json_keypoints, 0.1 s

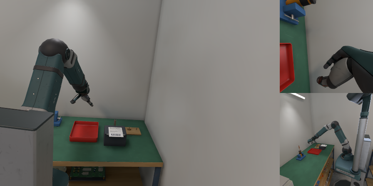R 706 -29 165, 44 -46 -77, 80 58 11, 16, tips 15 25 124, 15 68 125, 7 44 74. Base. Camera -516 -307 594, 97 -1 -26, 2 -99 13
{"arm": {"points": [653.5, 26.6, 257.1, 691.9, -39.4, 162.8, 720.6, -18.5, 166.6], "thumb": [15.2, 25.3, 124.5], "index": [15.2, 68.4, 125.4], "middle": [6.6, 43.6, 73.6]}, "base": [0.0, 0.0, 0.000]}

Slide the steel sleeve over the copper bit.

{"arm": {"points": [660.5, -22.4, 236.3, 692.7, -91.3, 141.8, 723.0, -72.7, 145.3], "thumb": [15.2, 25.4, 124.5], "index": [15.0, 68.5, 125.0], "middle": [6.6, 44.1, 73.2]}, "base": [0.1, 0.0, 0.000]}
